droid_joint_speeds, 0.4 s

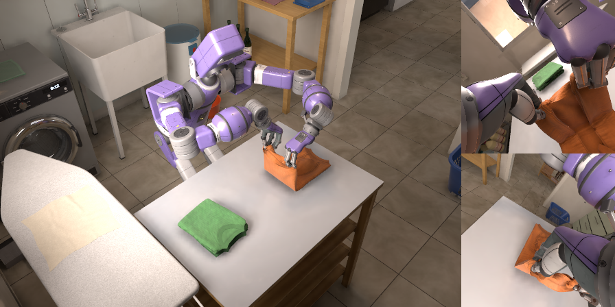R joints 133 31 -86 110 100 -70 -1, 442 14 980, 0 -18 -98, 18 97 -18, 1, tips 14 36 125, 20 52 126, 2 52 126, -13 47 122. L joints 123 29 -83 73 127 -67 -56, 572 2 979, 0 -21 -98, 7 98 -21, 4, tips 15 -34 125, 21 -54 127, 7 -52 127, -13 -47 121. Torso joints 338. Base. Camera 1299 -953 2102, -56 49 -67, 69 73 -3

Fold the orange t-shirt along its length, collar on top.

[0.08, -0.31, -0.06, -0.22, 0.00, -0.04, 0.08, 1.00, 0.000, 0.000, 0.000, 0.000, 0.000, 0.000, 0.000, 0.000, 0.000, 0.000, 0.000, 0.000, -0.03, 0.18, 0.02, 0.00, 0.15, -0.05, -0.21, 1.00, 0.000, 0.000, 0.000, 0.000, 0.000, 0.000, 0.000, 0.000, 0.000, 0.000, 0.000, 0.000, 0.001, 0.000, 0.000, 0.000]
